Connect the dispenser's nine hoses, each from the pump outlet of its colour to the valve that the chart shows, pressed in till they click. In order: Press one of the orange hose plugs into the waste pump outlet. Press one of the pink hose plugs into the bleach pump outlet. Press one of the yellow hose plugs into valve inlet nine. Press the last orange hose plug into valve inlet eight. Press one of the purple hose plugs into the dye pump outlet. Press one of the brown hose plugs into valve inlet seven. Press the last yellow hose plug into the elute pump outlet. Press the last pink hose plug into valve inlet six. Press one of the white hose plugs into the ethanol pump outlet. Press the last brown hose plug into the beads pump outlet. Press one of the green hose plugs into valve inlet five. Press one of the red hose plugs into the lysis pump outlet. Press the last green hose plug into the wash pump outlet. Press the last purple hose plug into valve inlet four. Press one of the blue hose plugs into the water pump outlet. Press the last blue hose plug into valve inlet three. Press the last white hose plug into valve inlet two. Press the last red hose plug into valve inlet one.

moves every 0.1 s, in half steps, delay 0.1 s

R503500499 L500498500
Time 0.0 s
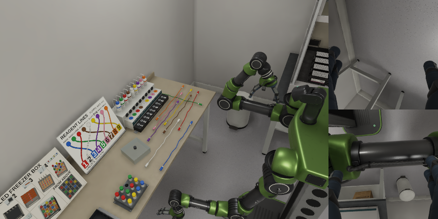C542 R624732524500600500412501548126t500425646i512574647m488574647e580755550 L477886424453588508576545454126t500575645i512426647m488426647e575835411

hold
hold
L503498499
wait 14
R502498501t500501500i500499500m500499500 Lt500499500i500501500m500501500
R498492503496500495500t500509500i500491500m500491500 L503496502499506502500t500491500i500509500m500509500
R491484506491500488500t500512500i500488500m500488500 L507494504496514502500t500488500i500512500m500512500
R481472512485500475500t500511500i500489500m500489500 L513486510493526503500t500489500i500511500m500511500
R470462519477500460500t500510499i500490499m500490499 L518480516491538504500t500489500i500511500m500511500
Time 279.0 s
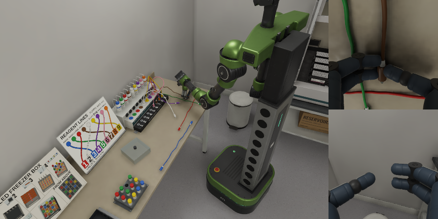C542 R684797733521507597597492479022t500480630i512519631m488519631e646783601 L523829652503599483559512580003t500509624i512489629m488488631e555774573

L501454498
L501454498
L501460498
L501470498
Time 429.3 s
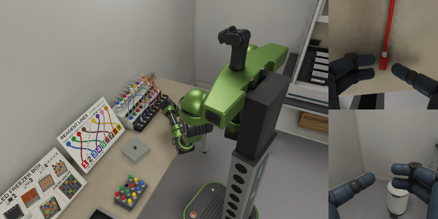C542 R614797642515507599599492485022t500480630i512519631m488519631e584783507 L500825569508599490572501569022t500520629i512481631m488481630e507774480

L499530497
L499526497
hold
hold
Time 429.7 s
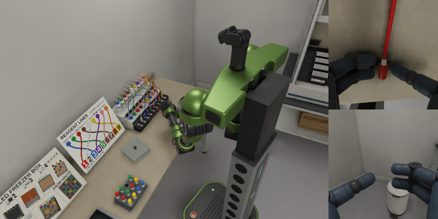C542 R614797642515507599599492485022t500480630i512519631m488519631e584783507 L500830570508599490572501569021t500519628i512481630m488481630e507774480

Lt500497502i500504501m500505501
Lm500505500
Lt500497502i500504501m500505500
Lt500497502i500504501m500505500
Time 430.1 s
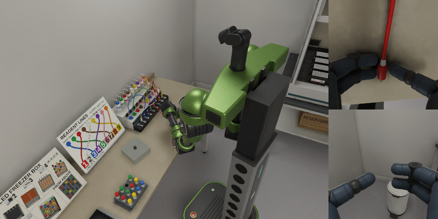C542 R614797642515507599599492485022t500480630i512519631m488519631e584783507 L500830570508599491572500569014t500516628i512484630m488485631e507774480

Lt500497501i500504501m500505500
Lt500497502i500504501m500505500
Lt500502502i500504501m500500499
Lt500498499i500502499m500504498
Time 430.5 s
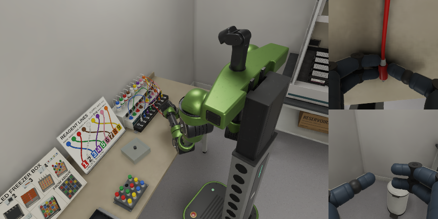C542 R614797642515507599599492485022t500480630i512519631m488519631e584783507 L500830570508599491572500569008t500514628i512488630m488488631e507774480

L500512493t500488493i500509495m500511494
Lt500481486i500514491m500518490
Lt500479484i500516490m500519488
Lt500481485i500515491
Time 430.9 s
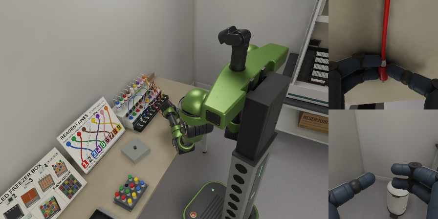C542 R614797642515507599599492485022t500480630i512519631m488519631e584783507 L500830570508599491572501569005t500512626i512490628m488489630e507774480

L501502494t500481487i500515492m500518489
L501494494
L500482496
L500468496
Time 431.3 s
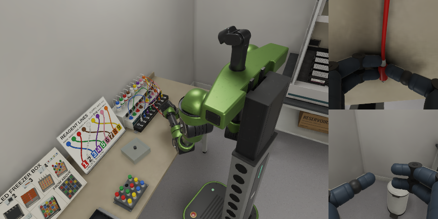C542 R614798642515507599599492485022t500480630i512519631m488519631e584783507 L500830570508599490572501569004t500511626i512490629m488489630e507774480

L501456498t500483488
L501452498t500485490i500515491m500517488
L501456498
L501464498
